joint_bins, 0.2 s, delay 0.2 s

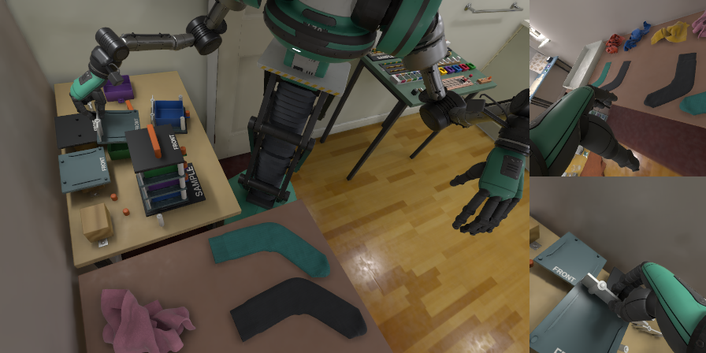R joints -12 25 28 109 14 -78 27, 363 -516 967, -4 4 -100, 72 -70 -6, 0, tips 16 40 125, 24 55 126, 6 52 125, -10 43 56, -22 42 51. L joints -3 44 35 124 54 -96 2, 381 431 1167, 0 0 -100, -100 0 0, 96, tips 15 12 123, 21 -106 124, 4 -106 126, -13 -107 122, -28 -104 102. Torso joints 426. Base. Camera 825 50 1599, -60 -5 -80, -32 93 18

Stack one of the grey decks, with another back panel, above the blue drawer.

104 114 144 146 136 129 123 0 128 128 128 128 128 128 128 128 128 128 128 128 128 128 128 128 128 128 128 128 128 128 255 128 128 128 128 128 128 128 128 128 128 128 128 128 128 128 128 128 128 128
